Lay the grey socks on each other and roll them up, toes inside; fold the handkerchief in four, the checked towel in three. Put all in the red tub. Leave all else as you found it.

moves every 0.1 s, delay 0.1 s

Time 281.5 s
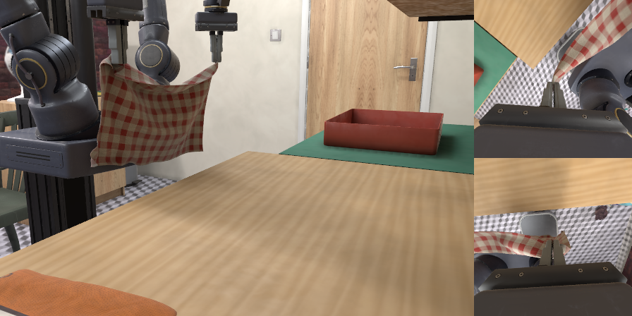C513 R441504475500600500455500410003e364429475 L485504564500600500402500480002e429426616

L500500501
L501500501
hold
hold
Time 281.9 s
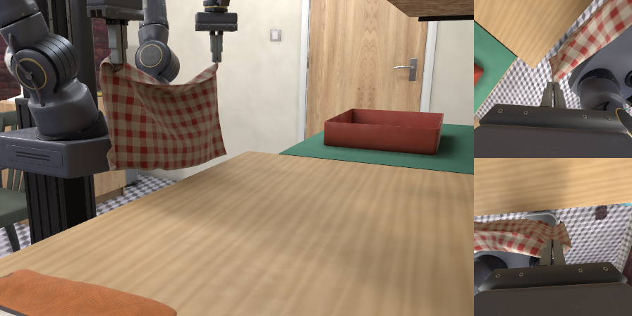C513 R441504475500600500455500410003e364429475 L485504565500600500402500480002e429426616

hold
hold
hold
hold
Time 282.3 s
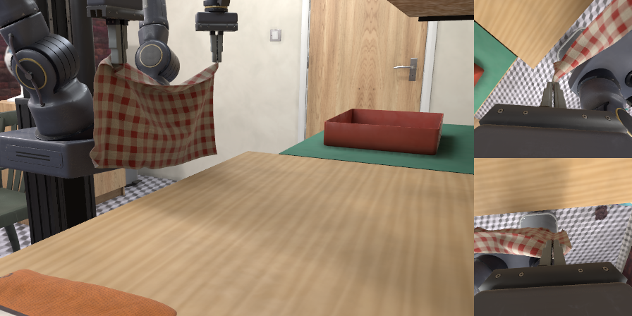C513 R441504475500600500455500410003e364429475 L485504565500600500402500480002e429426616

hold
hold
R497500495 L502500505
R494500490 L504500510
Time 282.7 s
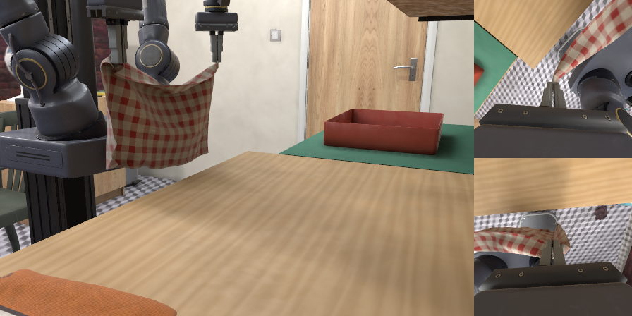C513 R440504475500600500455500410003e364429475 L485504565500600500402500480002e429426616

R495500492 L503499509
hold
hold
L500500500
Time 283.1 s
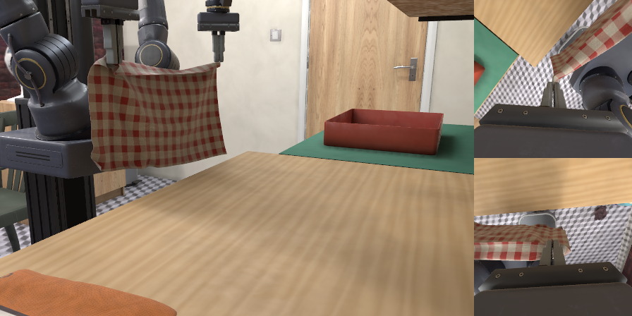C513 R439504472500600500455500411003e363429476 L487504567500600500402500480002e428426616

hold
hold
R500500500 L500500500
hold
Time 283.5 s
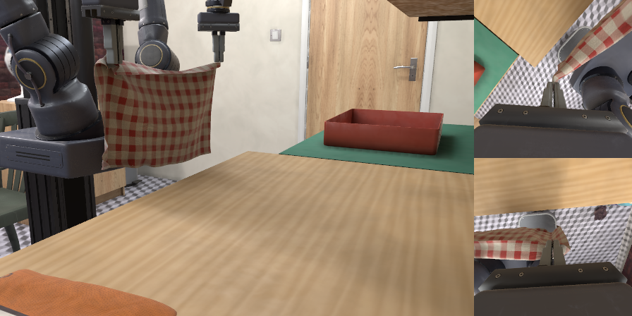C513 R439504472500600500455500411003e363429476 L487504567500600500402500480002e428426616

L500500500
R500500500 L500500500
hold
hold
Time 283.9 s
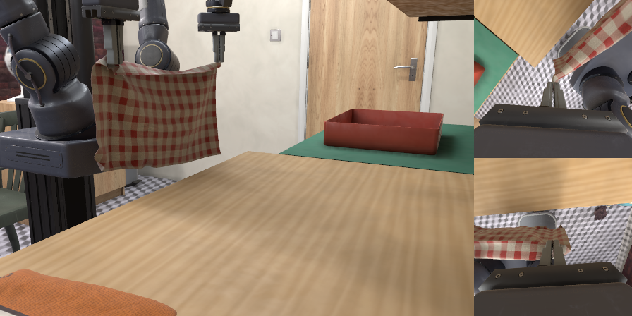C513 R439504472500600500455500410003e363429476 L487504567500600500402500480002e428426616

R500499500
R500499499 L500500501
R499499497 L501500503
R497500496 L502499505
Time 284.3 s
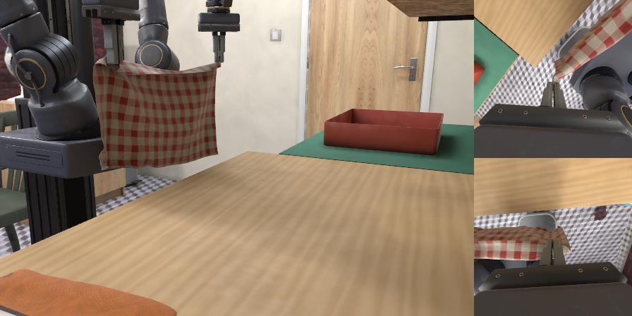C513 R439504472500600500455500410003e363429476 L487504567500600500402500480002e428426616

R497500495 L502499505
R497500495 L502499505
R497499495 L502500505
R500500500 L500500500
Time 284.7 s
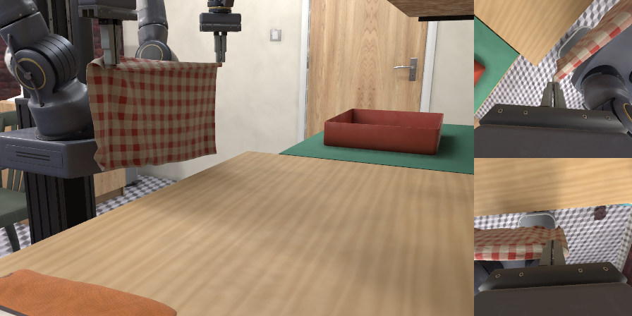C513 R438504470500600501455501411003e362429476 L488504569500600499402500480002e428426615

R500500502
hold
hold
hold
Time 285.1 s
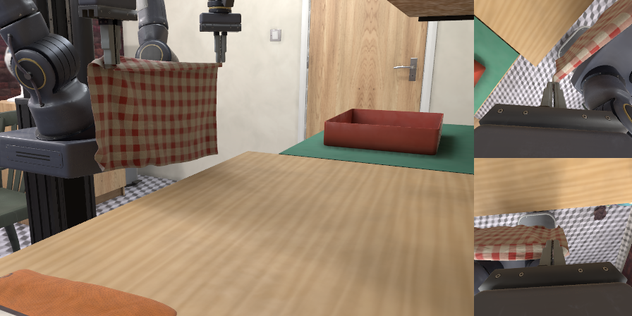C513 R438504470500600500455500411003e362429476 L488504569500600500402500480002e428426615

R500499500
hold
hold
hold
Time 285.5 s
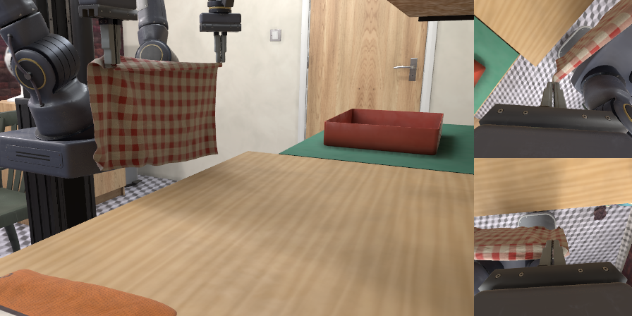C513 R438504470500600500455500411003e362429476 L488504569500600500402500480002e428426615

hold
hold
hold
hold
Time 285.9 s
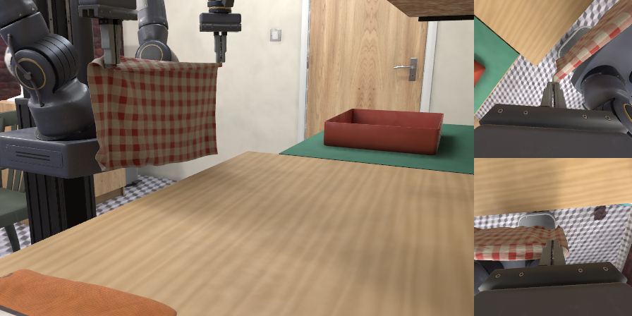C513 R438504470500600500455500411003e362429476 L488504569500600500402500480002e428426615

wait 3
R499503500 L500503501
R500522500 L499521500
R500542500 L499542500
R500552501 L500552500
R500554501 L500554500
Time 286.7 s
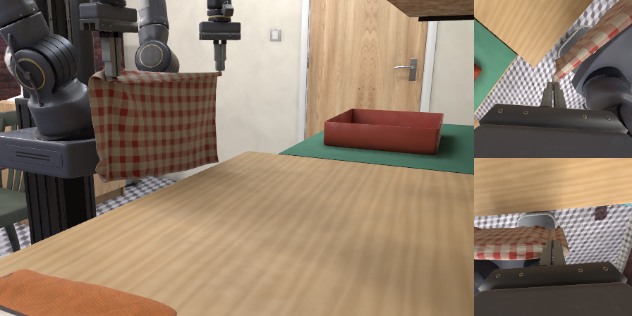C513 R438513470500600500455500411003e365428475 L487513569500600500402500480002e431426615

R500553501499500499500 L500553500
R501554501 L500553500
R503554500 L502553498
R507550497499500499500 L506550496
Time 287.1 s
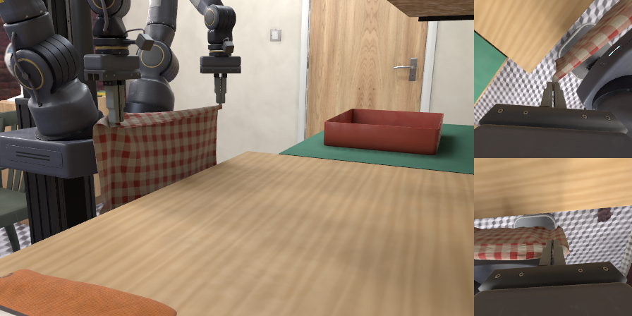C513 R439536471500600500455500410003e380425471 L488536569500600500402500480002e450425612

R518541492499500498500 L517542490498501499500
R530532487498500496500 L529532485496501499500
R539521482497500495500 L538520481495500498500
R543513480497500494500 L543513480495500498500
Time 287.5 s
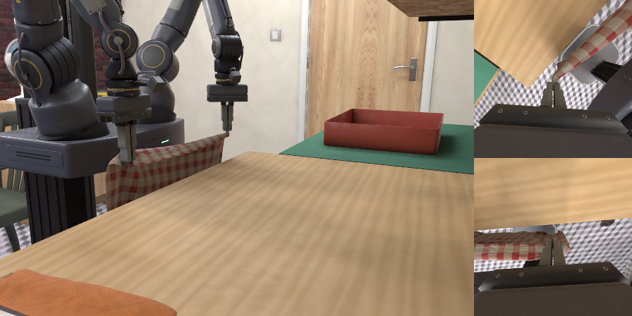C513 R446554467502600498455500411003e405428462 L494554564500600497402499481002e477431608

R544508478497500494500 L544508479494500498500
R543507478497500494500 L544507480494500498500
R544507479497500493500 L544507479493500498500
R545506479497500492500 L545506478492500498500e526523504
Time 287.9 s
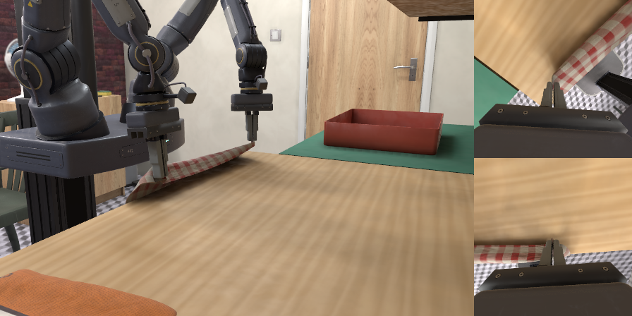C513 R464559458510599494455499410003e419433459 L513559556502599489402500480002e490439605

R545504479496500492500 L544505479491500497500e524524506
R544504478496500492500 L544504479491500497500
R544504478496500491500 L544504479491500497500
R544504478496500491500 L545504478491500498500
